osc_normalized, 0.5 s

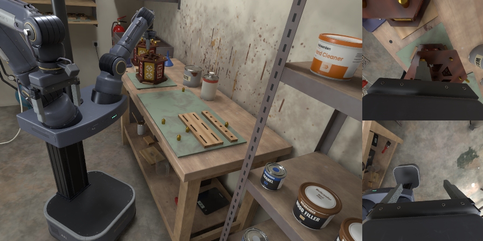R 330 -334 1185, 0 0 -100, 0 -100 0, 110. L -80 734 1101, -1 3 -100, 97 25 0, 0. Base. Camera 897 -729 1546, -35 79 -51, 89 45 10

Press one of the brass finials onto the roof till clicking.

[-0.003, 0.019, 0.006, 0.000, 0.000, 0.000, -1.00, 0.045, 0.002, 0.288, -0.005, 0.000, -0.021, 0.99, 0.000, 0.000, 0.000]
